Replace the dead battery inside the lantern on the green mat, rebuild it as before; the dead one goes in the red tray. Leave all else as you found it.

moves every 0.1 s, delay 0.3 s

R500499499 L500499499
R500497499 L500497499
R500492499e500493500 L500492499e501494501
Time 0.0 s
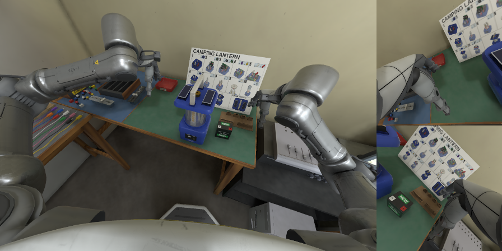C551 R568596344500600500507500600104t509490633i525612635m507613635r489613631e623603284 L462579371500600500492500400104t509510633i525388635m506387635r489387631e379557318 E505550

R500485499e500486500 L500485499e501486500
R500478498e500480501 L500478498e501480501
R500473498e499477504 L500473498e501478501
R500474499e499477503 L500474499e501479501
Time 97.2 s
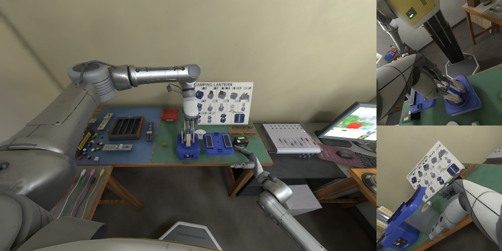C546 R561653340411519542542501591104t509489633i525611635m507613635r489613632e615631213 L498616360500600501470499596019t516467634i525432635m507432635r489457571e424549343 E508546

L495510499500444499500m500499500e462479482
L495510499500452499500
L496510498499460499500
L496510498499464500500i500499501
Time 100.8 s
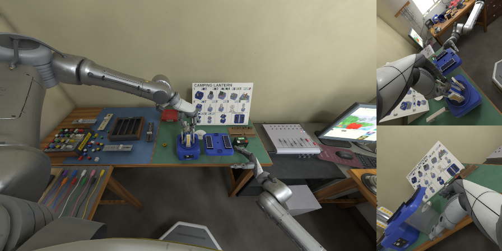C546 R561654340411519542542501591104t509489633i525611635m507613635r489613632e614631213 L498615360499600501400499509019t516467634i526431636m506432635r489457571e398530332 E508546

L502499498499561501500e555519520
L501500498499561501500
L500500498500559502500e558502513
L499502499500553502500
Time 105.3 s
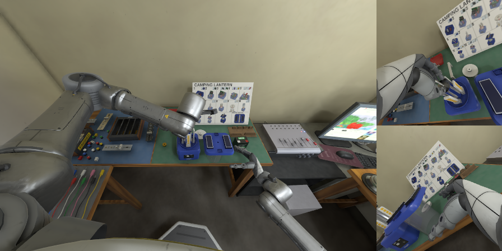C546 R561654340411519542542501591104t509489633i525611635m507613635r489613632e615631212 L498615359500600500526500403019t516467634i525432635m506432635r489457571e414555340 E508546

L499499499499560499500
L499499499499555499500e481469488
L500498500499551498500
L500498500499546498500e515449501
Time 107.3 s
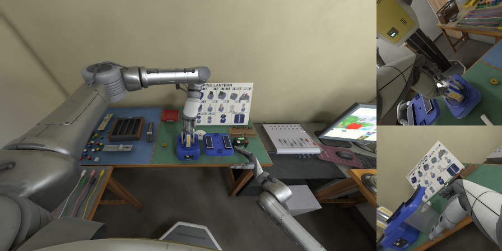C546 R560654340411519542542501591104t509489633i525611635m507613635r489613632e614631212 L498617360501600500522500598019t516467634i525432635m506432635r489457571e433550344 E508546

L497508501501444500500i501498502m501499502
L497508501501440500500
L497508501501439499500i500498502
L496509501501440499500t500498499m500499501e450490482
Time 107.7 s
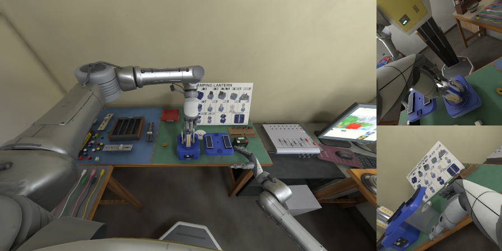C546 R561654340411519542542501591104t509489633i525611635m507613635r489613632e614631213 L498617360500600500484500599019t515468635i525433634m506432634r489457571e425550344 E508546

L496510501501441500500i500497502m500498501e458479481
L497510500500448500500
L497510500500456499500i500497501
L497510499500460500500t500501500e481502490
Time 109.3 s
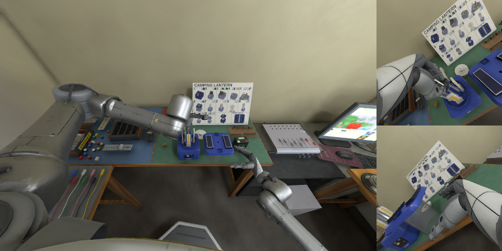C546 R561654341411519542543501591104t509489633i525611635m507613635r489613632e615631214 L498616360501600500503500400017t516466634i525433636m507432635r489457571e409563338 E508546

L499495499t500502500i501499500m501500500
Lt500499499i500503499m500501499
Lt500498499i500504499
hold
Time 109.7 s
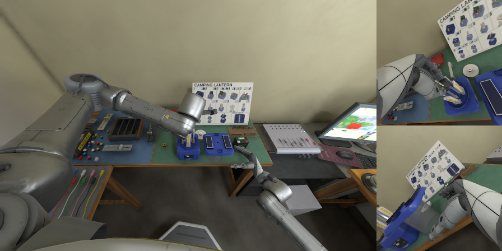C546 R561654340411519542542501591104t509489633i525611635m507613635r489613632e615631212 L498616359500600500528500404024t515469635i526427636m507430636r489457571e416556340 E508546

Lt500499500i500502500
L499499500500508500500
L499498500500525500500
R499499499 L498498500500541500500e461490487
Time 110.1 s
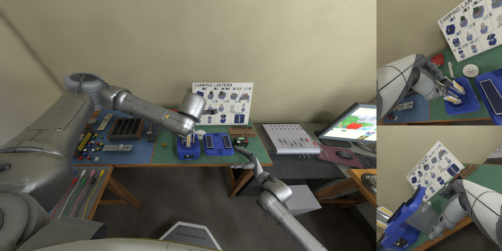C546 R561654340411519542542501591104t509489633i525611635m507613635r489613632e615631212 L498615359500600500528500404021t516468634i526431635m507431635r489457571e416556341 E508546

Re500500502 L498498500500552500500
L498499499500558499500
L498500499499560499500e458483479
L498498500500557499500e472472484
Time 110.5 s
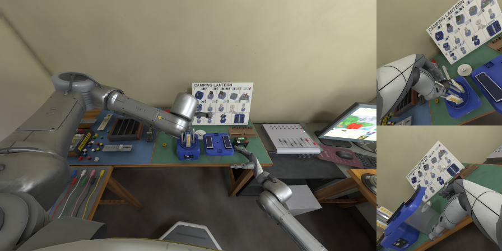C546 R561655340411519542542501591104t509489633i525611635m507613635r489613632e614631212 L498616360499600500496500400019t516467634i526432636m507431635r489457571e408554338 E508546

L499498500500550498500
L500498499499545498500e506456498
L500499500499540499500
L500497502500536499500e520468505
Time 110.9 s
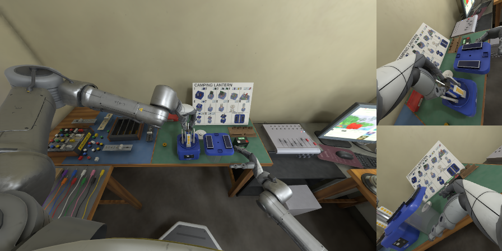C546 R561654340411520542542501591104t509489633i525611635m507613635r489613632e615631212 L498615360498600500423498436019t516467634i526432636m507431635r489457571e393545331 E508546

L500498501500533499500e511505507
L501498498499535500500e507535510
L499500497499545501500e516547515
L499499498499555500500
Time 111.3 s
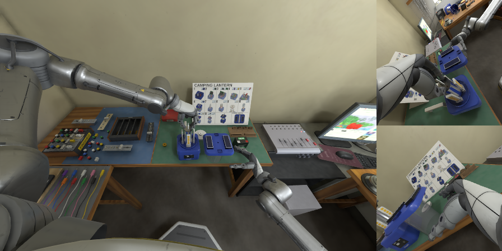C546 R561654340411519542543501591104t509489633i525611635m507613635r489613632e615631212 L498615360499600501401499490019t516467634i526432636m507431635r489457571e397530331 E508546

L501498498499560500500
L502499498499561501500e555519520
L501499498499560501500
L500500498499559501500e559500514
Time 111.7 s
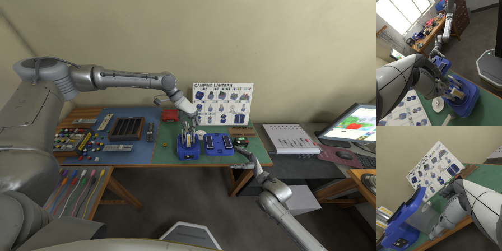C546 R561655340411520542543501591104t509489633i525611635m507613635r489613632e615631212 L498616360500600501414499551019t516467634i526432636m507431635r489457571e403545336 E508546

L499503498500554502500
L499504499501544502500
L499507499501526502500e524504503
L498510499500506502500e511505501
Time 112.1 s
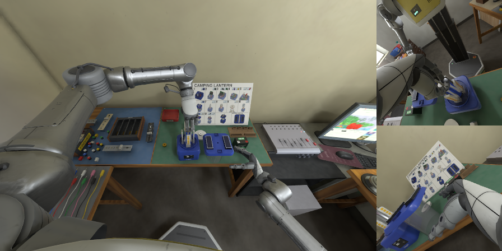C546 R561654340411519542543501591104t509489633i525611635m507613635r489613632e615631212 L498615359502600500483500598019t516467634i526432636m507431635r489457571e423550342 E508546

L498509500500483501500e493503500
L498509501500464501500e475507497
L498509501501451500500i500498501m500500501e461509494
L497509501501443500500t500497500
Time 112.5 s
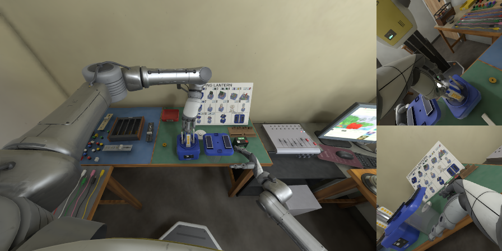C546 R561654340411519542542501591104t509489633i525611635m507613635r489613632e614631212 L498617360501600500523500597019t516467634i526432635m507431635r489457571e433550344 E508546

L497509501501439500500i500497501
L497509501501439500500m500499501e446494483
L496509501501440500500t501497499e451485481
L496509501501442500500i500496502e461478482
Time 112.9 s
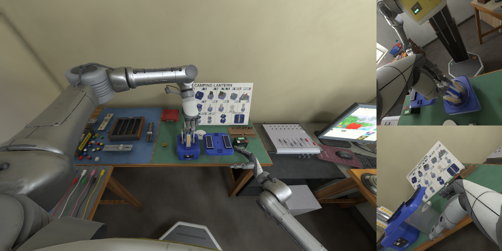C546 R561654340411519542542501591104t509489633i525611635m507613635r489613632e615631213 L498617360500600500461500592020t515469635i526434634m507432635r489457571e419550342 E508546

L496509500501449500500t501497499
L496509499500456499500m500500501
L497510499500460500500t501497500e482509491
L498510498500459500500
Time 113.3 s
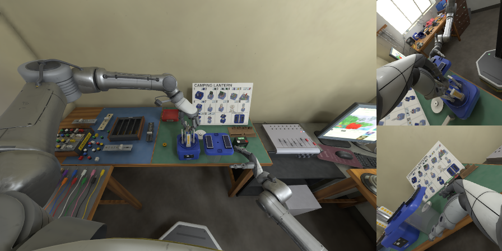C546 R561654341411519542542501591104t509489633i525611635m507613635r489613632e615631214 L498617361499600500405499531020t515468634i526433635m507431635r489457571e400544335 E508546

L498510498500456500500
L498510498501453500500i500496502m500501501
L499510499500447500500
L499510499500441500500i500496501e527537513
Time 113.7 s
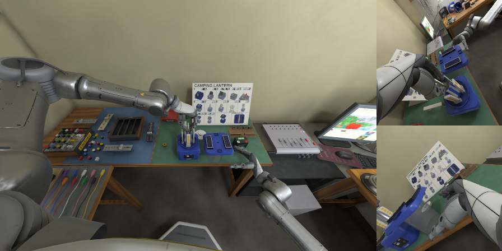C546 R561655341411519542542501591104t509489633i525611635m507613635r489613632e615631214 L498617360500600500404500472019t516467634i526433635m507431635r489457571e392544331 E508546

L499510499500438501500
L500510499500440501500m500501500
L500510499500446501500e552520518
L499507499500457501500t501497499m500501500e546497516
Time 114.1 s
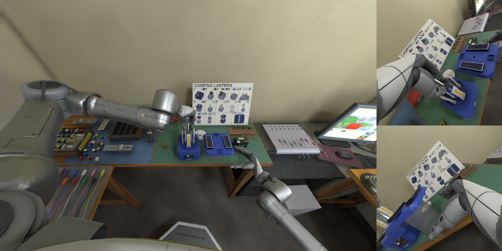C546 R561654341411519542542501591104t509489633i525611635m507613635r489613632e615631214 L498617360501600500448500415018t516467635i525433636m507431636r489457571e395558333 E508546

L499501499500475501500e528480511
L499495499t500499499i500494500m500499500e513475506
L498493499t499504499i500490500m500495500e506478503
L498493498501502500500t498510500i500492499m500491499e500483501
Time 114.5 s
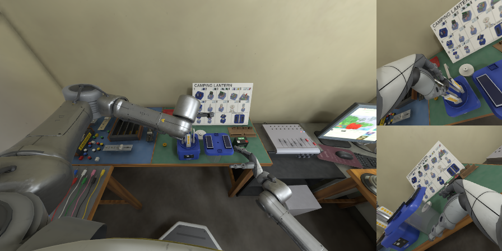C546 R561654341411519542543501591104t509489633i525611635m507613635r489613632e615631214 L498617360501600500520500402019t516467634i525432636m507431636r489457571e414563340 E508546

L499495498500512500500t498512501i500493500m500490500
L500497499500523500500t498512501i500493500m500489500
L499498500500532500500t498512500i500492500m500489500
L498499500500536500500t498511500i500491500m500489500e466493488
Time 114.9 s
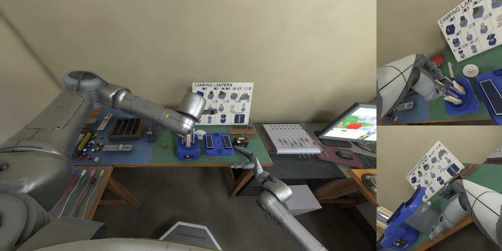C546 R561654340411519542542501591104t509489633i525611635m507613635r489613632e615631212 L498615359500600500526500404029t515470633i525423636m507427635r489457571e416554340 E508546

L498498499500538499500t498511500i500490500m500489500
L499498499500538499500t498511500i500489500m500489500
L499498499500538499500m500493500e470489486
L499498499500538499500
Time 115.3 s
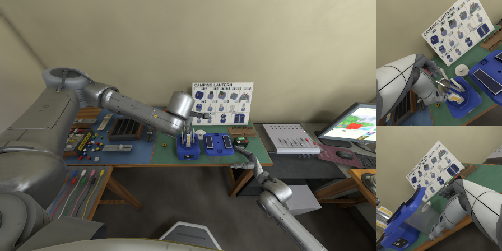C546 R561654340411519542542501591104t509489633i525611635m507613635r489613632e615631212 L498614359499600500485500401056t513485634i525413636m507413635r489457571e406550337 E508546

L499498500500539499500
L499500499499539499500
L499498500499538499500
L499497500500536499500e509462499
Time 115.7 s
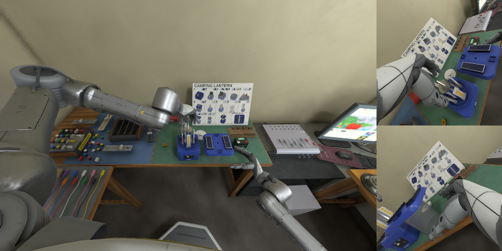C546 R561655340411519542542501591104t509489633i525611635m507613635r489613632e615631213 L498615359499600500436499423077t511495634i525402636m507403635r489457571e395547332 E508546

L500497500500533499500
L501497500500527499500
L501497499500515499500
hold
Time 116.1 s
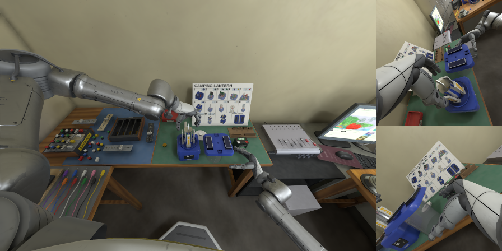C546 R561655340411519542542501591104t509489633i525611635m507613635r489613632e615631212 L498615359499600500405499468077t511496634i525402636m507402635r489457571e394535330 E508546

hold
hold
hold
hold
